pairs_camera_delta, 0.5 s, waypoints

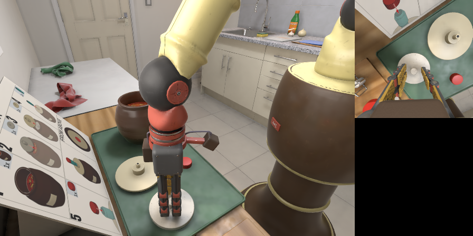R -16 184 442, 1 85 52, -3 -52 85, 44. Camera 431, -1 -85 -52

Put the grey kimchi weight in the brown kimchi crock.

position x=+1 y=+6 z=+3 rotation rx=+0.0 ry=-0.1 rz=+0.1 grip=-32
